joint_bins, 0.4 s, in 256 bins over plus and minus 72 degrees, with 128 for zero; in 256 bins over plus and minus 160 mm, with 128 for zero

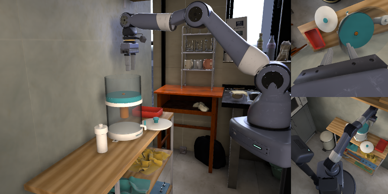R joints 45 54 30 0 96 -8, 498 -435 314, 0 0 -100, 59 80 0, 46. Torso joints 544. Camera 700 650 424, -24 -94 -23, -97 25 -2

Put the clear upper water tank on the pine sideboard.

128 129 138 128 118 127 59 128
